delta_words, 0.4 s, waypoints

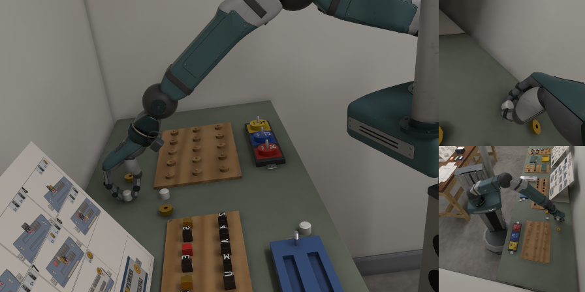R -272 487 834, 0 100 0, -100 0 -2, 15, tips 15 30 124, 21 61 125, 4 59 125. Base. Camera 508, -5 42 90, 99 11 0

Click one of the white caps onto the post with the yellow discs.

R right 19 up 57 away 19 cw 2 close 15t502516495i499489496m501495498
